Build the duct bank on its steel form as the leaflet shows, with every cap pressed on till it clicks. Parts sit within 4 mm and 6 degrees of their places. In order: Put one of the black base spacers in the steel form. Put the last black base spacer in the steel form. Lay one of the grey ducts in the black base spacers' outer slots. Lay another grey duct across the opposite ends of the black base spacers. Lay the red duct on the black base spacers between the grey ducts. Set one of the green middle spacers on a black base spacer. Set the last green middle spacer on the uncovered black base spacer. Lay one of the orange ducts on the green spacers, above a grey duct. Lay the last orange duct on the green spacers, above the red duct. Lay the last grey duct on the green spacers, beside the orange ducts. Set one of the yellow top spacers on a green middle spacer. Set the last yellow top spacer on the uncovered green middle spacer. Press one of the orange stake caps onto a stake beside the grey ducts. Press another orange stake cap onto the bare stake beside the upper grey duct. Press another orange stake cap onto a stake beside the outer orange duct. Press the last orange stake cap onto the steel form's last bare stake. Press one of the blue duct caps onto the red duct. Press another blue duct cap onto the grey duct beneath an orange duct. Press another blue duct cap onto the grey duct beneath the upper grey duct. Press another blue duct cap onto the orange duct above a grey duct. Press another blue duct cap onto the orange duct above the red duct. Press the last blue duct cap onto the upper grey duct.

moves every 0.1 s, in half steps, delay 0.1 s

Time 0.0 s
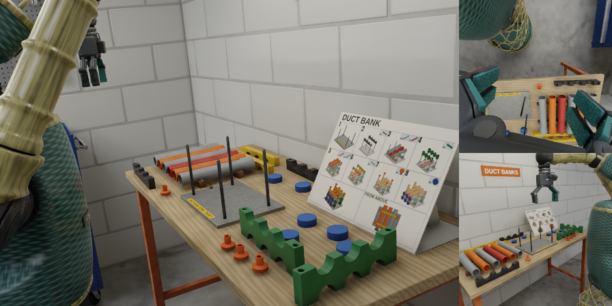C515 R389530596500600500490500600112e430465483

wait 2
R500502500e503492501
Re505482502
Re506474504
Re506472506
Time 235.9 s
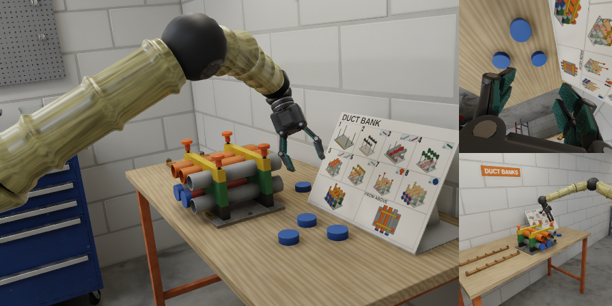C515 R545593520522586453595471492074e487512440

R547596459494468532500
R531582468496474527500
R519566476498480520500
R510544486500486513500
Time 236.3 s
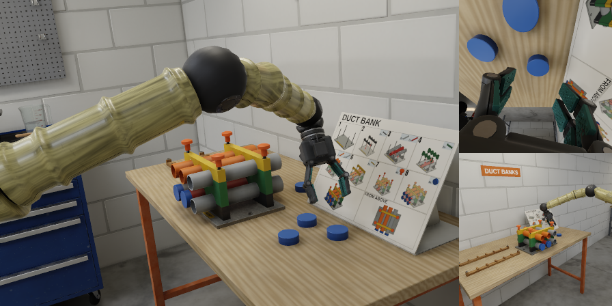C515 R554611512512587453599492512074e491522439

R504526492501492508500
R501508496
R497502499500498500500
hold
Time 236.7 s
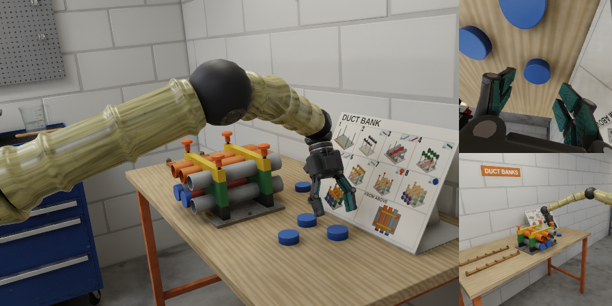C515 R556618510509588454598500519074e493526438

hold
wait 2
R498496501
hold
hold
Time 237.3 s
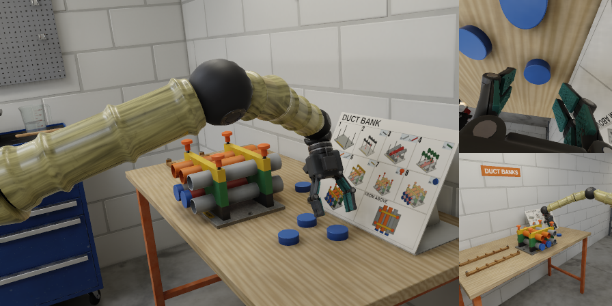C515 R556618510510588454598499519074e493526438

hold
R499516492
R501532485498500501500
R504540480
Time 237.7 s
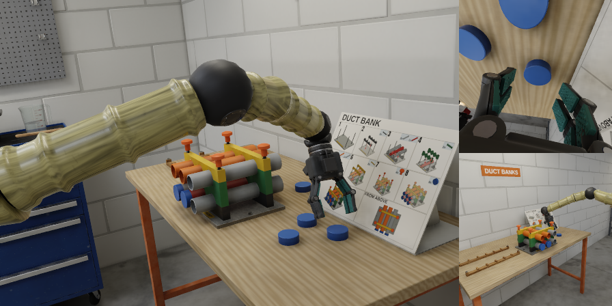C515 R556621508509588453598500519074e493528438

R504540480
R502530480
R500520487
R499510496
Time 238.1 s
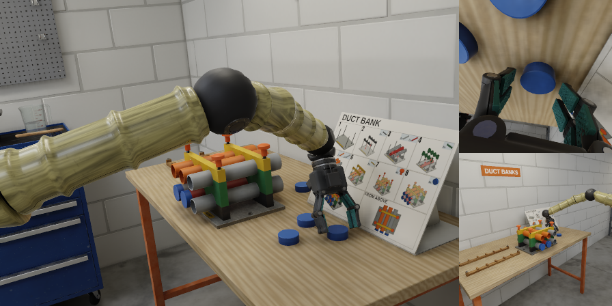C515 R557628505509588453598500519074e495530436

R497502499
hold
R498496501500500500469
R498498501
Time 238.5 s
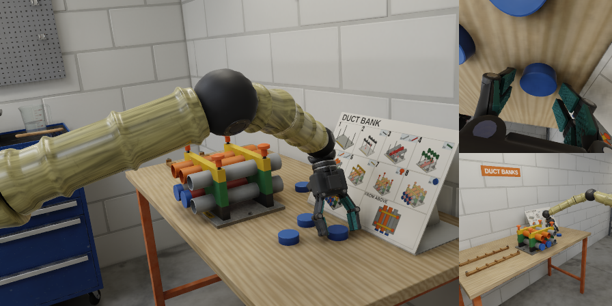C515 R556629504509588453598500519072e495531436

hold
hold
hold
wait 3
R499482509
